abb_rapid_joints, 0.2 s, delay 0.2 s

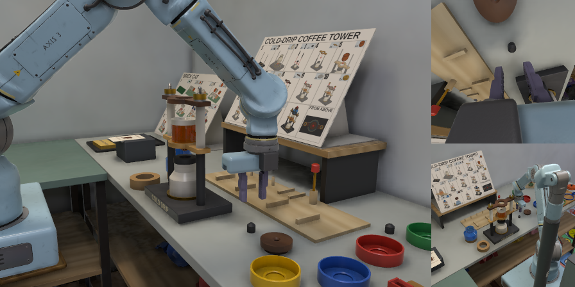R joints 35 44 16 95 -29 51 73, 559 -232 879, 0 0 -100, -99 14 0, 32. Torso joints 501. Camera 115 -840 1146, 48 85 -21, 87 -49 0
MoveAbsJ [35.4,43.8,16.0,94.8,-29.2,51.1,72.7], vmax, fine, tool0;
g_MoveTo 31.7;
Set_torso [501.3];

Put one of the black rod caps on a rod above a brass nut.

MoveAbsJ [36.3,45.5,15.9,97.3,-29.7,46.1,70.9], vmax, fine, tool0;
